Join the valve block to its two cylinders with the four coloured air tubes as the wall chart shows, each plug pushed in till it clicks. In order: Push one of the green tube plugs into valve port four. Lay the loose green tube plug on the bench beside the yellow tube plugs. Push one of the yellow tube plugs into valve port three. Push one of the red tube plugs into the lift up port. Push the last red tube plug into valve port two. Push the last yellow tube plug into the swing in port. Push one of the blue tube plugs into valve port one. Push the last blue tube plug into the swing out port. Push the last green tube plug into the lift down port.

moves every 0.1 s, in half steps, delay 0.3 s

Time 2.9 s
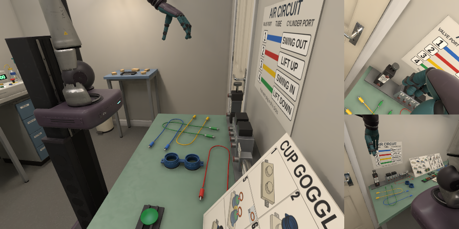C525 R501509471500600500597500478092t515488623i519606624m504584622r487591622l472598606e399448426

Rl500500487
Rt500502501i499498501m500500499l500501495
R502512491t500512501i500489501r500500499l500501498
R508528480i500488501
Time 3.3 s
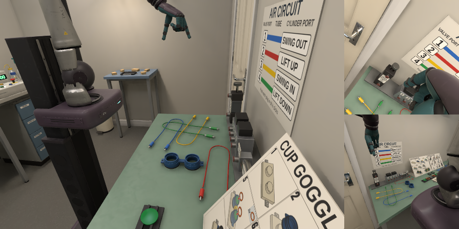C525 R501509471500600500597500478071t515488623i516605624m506543575r490540569l479538565e399448426

R519552463500514500500t500513501i500488499
R528572447500534500500i500488489
R537590433502550500500t500503498i501486483
R542602424502560500500t500506493i501489484
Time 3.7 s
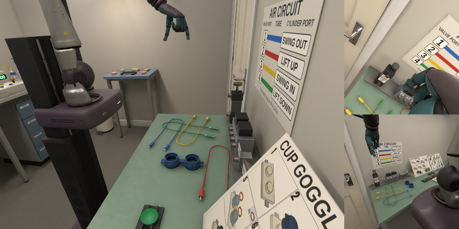C525 R501510471500600500597500478058t515496625i515595626m506543575r490540566l478539560e399448426

R544608417502564498500t500510486i501491492
R546610415500564498500t501511483i501490498
R546610415500564498500t500510487i500495500
R546608415500564498500t501510494i501495500
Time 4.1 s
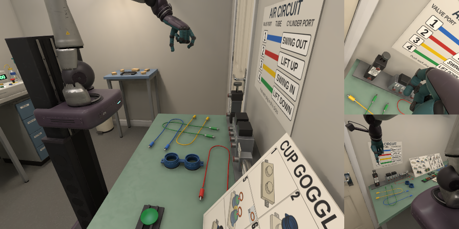C525 R507523462499600501590501457041t515505623i516578610m506543575r490540566l478539560e405448430

R544610416500566498500t501510498i500497500
R544610417500566498500t500501500i501495499m500500499l501500499
R541614422500566498500t500496500i500499500m500501500
R539620429500564498500t500500499
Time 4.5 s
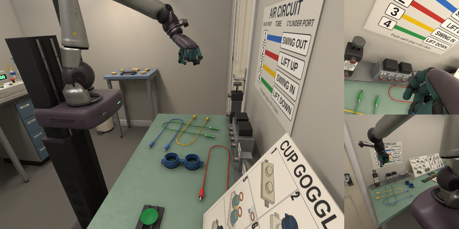C525 R514540449500600501570501429023t516519607i517570608m506543575r490540566l478539560e419450436

R532626436500564498500t500503500
R526632446500564498500
R520636457500564498500t500501500i500498499
R515638464500564498500t501506498i501493497m500500498r500500498l500500499
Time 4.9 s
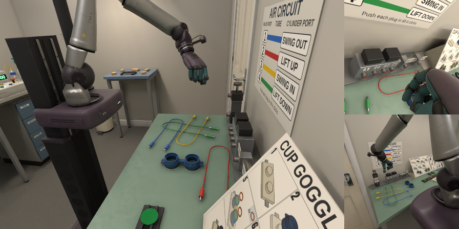C525 R521558437501600501541500409021t517520606i517567608m506544574r490540566l479539559e436456443

R512634471500564500500t500501500i500499500m500499500r500500501l500500501
R511628475500564500500i500502501r500500501l500500501
R510612478500566498500t500499501m500500501r500500501l500500501
R509596484500564498500
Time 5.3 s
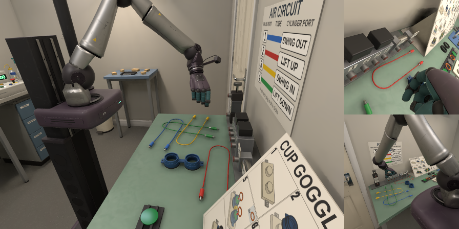C525 R526579430502600500507500400015t517525606i518566607m506544574r490540566l479539559e454469449

R506576489500556498500
R504556491500542500500
R501536496500526500500
R499518496
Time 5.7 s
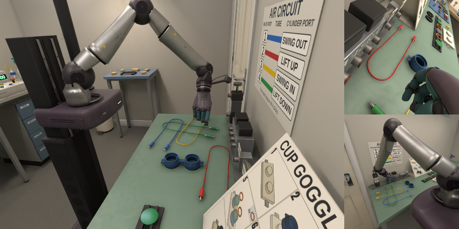C525 R528598426502600499472500404015t517526606i518567608m506543574r490540566l479539560e469484452

hold
hold
R498500498
hold
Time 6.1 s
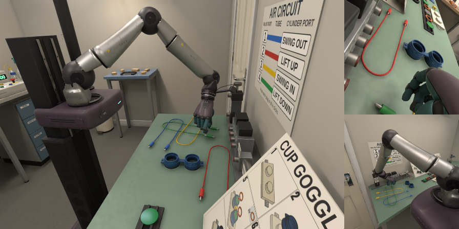C525 R529606425502600498455499411015t517526606i518568608m506544574r490540566l479539560e474492452

hold
hold
R498498498
R495496497
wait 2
R498498498
hold
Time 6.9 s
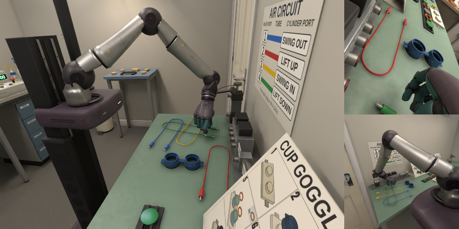C525 R528606425502600498454499411015t517526606i518568608m506544574r490540566l479539560e475493452

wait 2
R502502498
R504506497
R505508497
R504510497
R504510497502500498500
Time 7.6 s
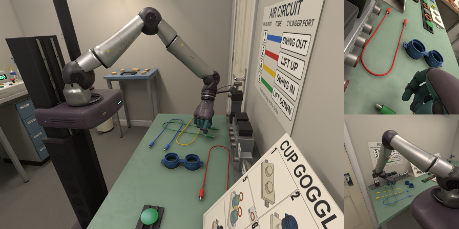C525 R529606425502600498454499411015t517526606i518568608m506544574r490540566l479539560e475492452

R504510499
R504510499
R502510500
R502512498
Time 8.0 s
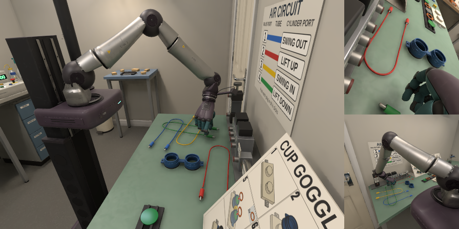C525 R530608425502600499454500411015t517526606i518568608m506544574r490540566l479539560e476494452

R500512498
R500512498
R500512498
R498512498
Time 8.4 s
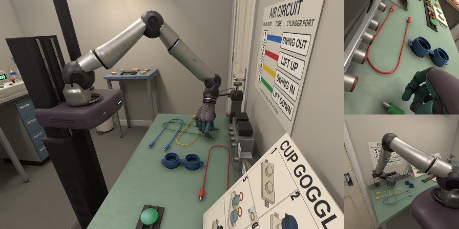C525 R530610425503600499454500411015t517526606i518568608m506544574r490540566l479539560e476495452

R498512498
R498512498
R498512498
R498510498
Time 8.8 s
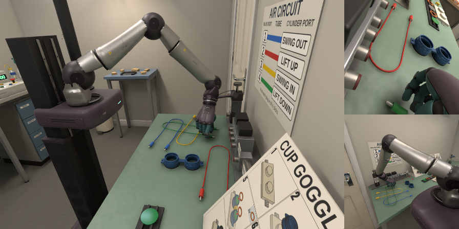C525 R530612425503600499454500411015t517526606i518568608m506544574r490540566l479539560e477497452

R498510498
R498510498
R498512500
R498510500
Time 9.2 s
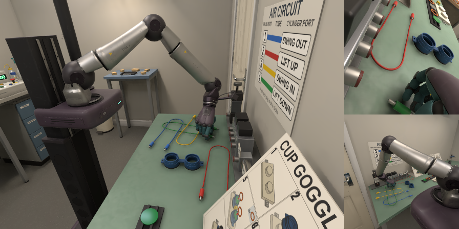C525 R530614425503600499454500411015t517526606i518568608m506544574r490540566l479539560e478498452

R498498498
Ri499500501
hold
hold
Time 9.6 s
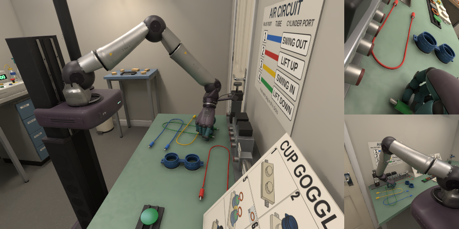C525 R530615425503600499454500411014t517526606i518568607m506544574r490540566l479539560e478499452

hold
hold
R498502500
R498504500
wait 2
R498506500
R498508500
Ri499501501
hold
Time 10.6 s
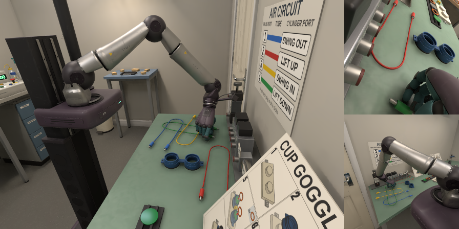C525 R530615425503600499454500411014t517526606i517567607m506544574r490540566l479539560e478499452

Ri499501502
hold
hold
Rt500505500i500496501
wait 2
Rt501502501i501496501
hold
Rt500497501i500496501
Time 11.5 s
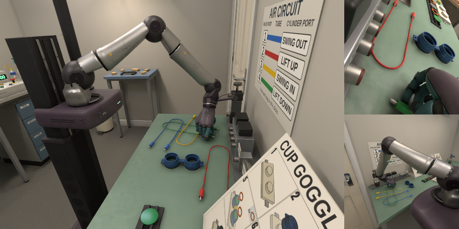C525 R531615425503600499454500411010t517529606i518565607m506544574r490540566l479539560e478500452

Ri500496501
Ri500496501
Rt500497501i500496501
Ri500496501
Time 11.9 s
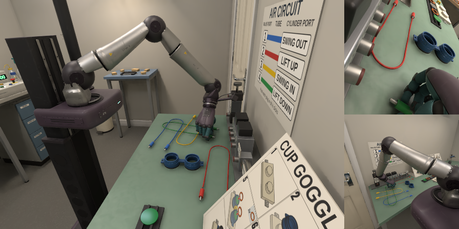C525 R530615425503600499454500411007t517531606i518562607m506544574r490540566l479539560e478500452

Ri500496501
Ri500496501
Ri500496501
Ri500496501
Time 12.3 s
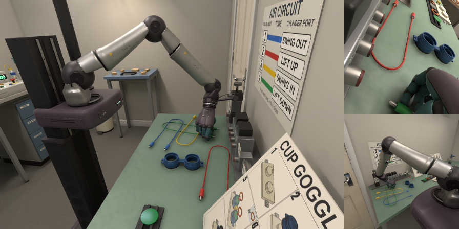C525 R530615424503600498454500411007t517529606i518558607m506544574r490540566l479539560e478500452

Rt501502500i500499500
Rt501509497i501495497m500500498r500500498l500500498
Rt502515494i502490493m500500497r500500497l501500497
Rt502514493i503488492m500500497r500500497
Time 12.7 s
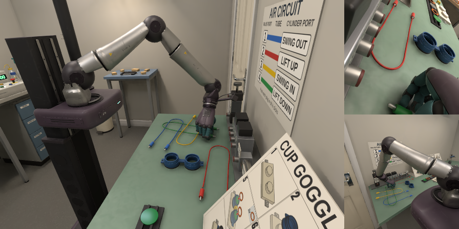C525 R530615424503600499454500411005t517528606i519554607m506544574r490540566l479539560e478500452

R496496501t502514493i503485492m500500497r500500497l501501497
R498476498m500500497r500500497
R495450495502496500500m500500497r500500497l501500498
R495418485500492500500m500500497r500500497l500500498
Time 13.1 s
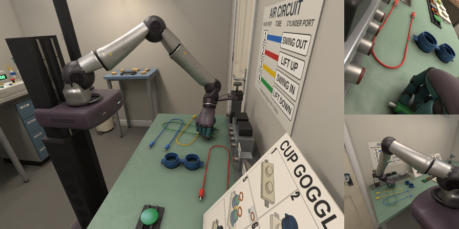C525 R530615425503600499454500411001t518533605i520555606m506544571r490540564l479539557e478500452

R490404461500488500500
R484410432500486500500t501512493i504484490m500500497r500501497l500500498
R480432402500484500500
R478458380500484500500i504484489m500500497r500501498l500501498
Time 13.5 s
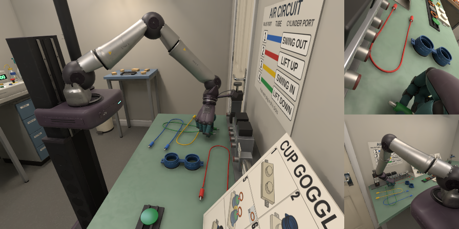C525 R530609424503600499456501410000t518534606i519555608m506544568r490540560l479540555e476495452

R476484374500484500500e491470447
R480506380500484500500e501486447
R492524402500484500500m500501499r500501499l500501499
R509540433500486498500
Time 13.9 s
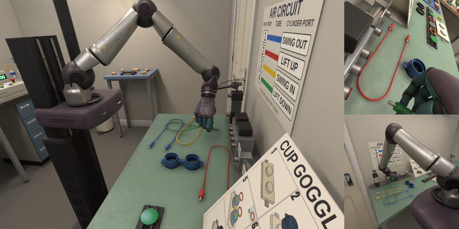C525 R528598414503600500462501408000t518534606i519555608m506544565r490541558l479540553e471485447

R523542463
R529532480498494498500r499502499
R526518489
hold
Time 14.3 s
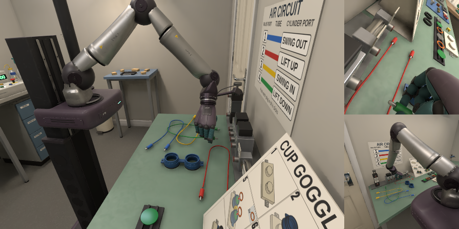C525 R526599397503600500470501405001t518534606i519555608m506544563r490541557l478541551e472484439

R505504497500500500500
hold
hold
hold
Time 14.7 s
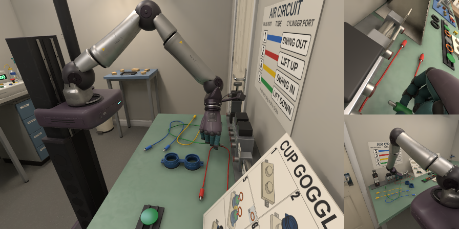C525 R531604393503600499473500404001t518534606i519555608m506545563r490543556l478542551e475489438

hold
hold
R509496494500496500500
R521492492500494500500
R528492488500492500500
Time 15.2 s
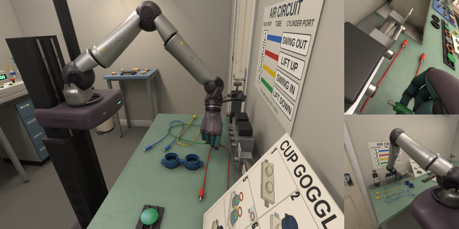C525 R531605393503600499473500404001t518534606i519555608m506545563r490543556l478542551e476489438

R529494490500492500500
R525496491
R517498494
R516498497t500512493
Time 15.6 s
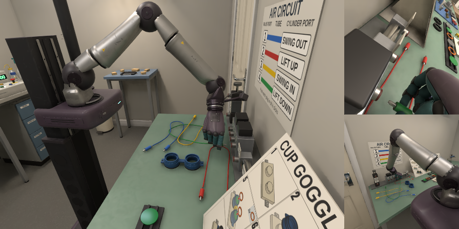C525 R534604392503600499476500403001t518534606i519555608m506545563r490543556l478542551e476490438

R514498497
R514498497
R516498499
R516498501
